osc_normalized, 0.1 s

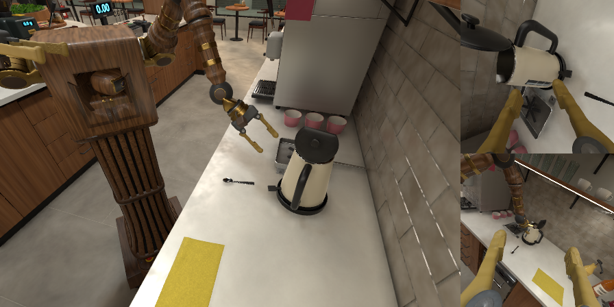R 388 -66 512, 31 93 -19, 94 -28 17, 100. L 552 416 218, 57 48 -66, 1 -81 -58, 53. Camera 1018 23 659, -67 38 -64, 48 88 1

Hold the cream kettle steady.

[0.000, 0.000, 0.000, 0.000, 0.000, 0.000, -1.00, 0.062, -0.017, -0.027, -0.030, -0.105, 0.039, -0.05]
